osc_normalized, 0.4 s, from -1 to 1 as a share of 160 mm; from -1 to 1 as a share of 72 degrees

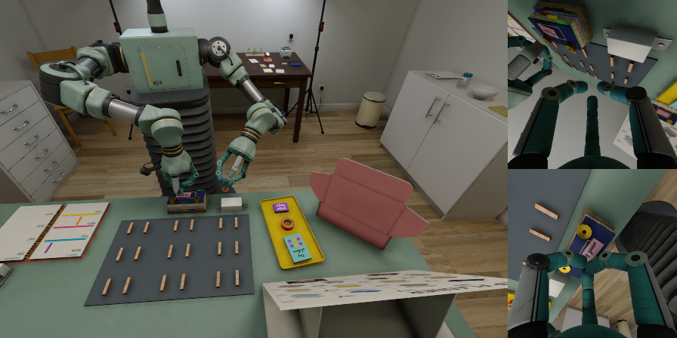R 516 16 75, 0 -1 -100, -99 15 0, 6, tips 0 -17 133, 7 -4 121, -7 -4 121. L 560 160 120, 52 -60 -60, -7 67 -74, 18, tips 0 17 146, 15 -9 146, -15 -9 147. Base. Camera 1114 117 627, -75 18 -64, 23 97 1

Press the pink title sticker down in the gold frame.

[-0.006, -0.066, -0.014, -0.031, -0.009, -0.535, 0.91, 0.000, 0.000, 0.000, 0.000, 0.000, 0.000, 0.000, 0.000, 0.000, 0.000, 0.000, 0.000, 0.000, 0.000, 0.000, 0.75, 0.000, 0.000, 0.000, 0.000, 0.000, 0.000, 0.000, 0.000, 0.000, 0.000, 0.000, 0.000]
